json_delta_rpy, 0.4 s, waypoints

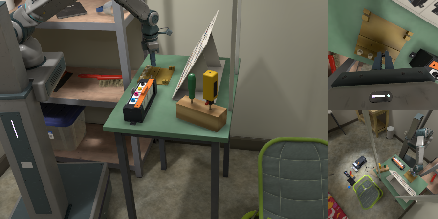R 220 -532 78, 0 0 -100, -95 -30 0, 8. Base. Camera -1382 -698 856, 84 7 -54, 4 -100 -6

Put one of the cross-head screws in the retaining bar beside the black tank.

{"arm": {"position": {"x": -96.4, "y": -0.2, "z": 32.6}, "rotation": {"roll": 0.4, "pitch": 0.0, "yaw": -8.7}, "grip": 0.06}}
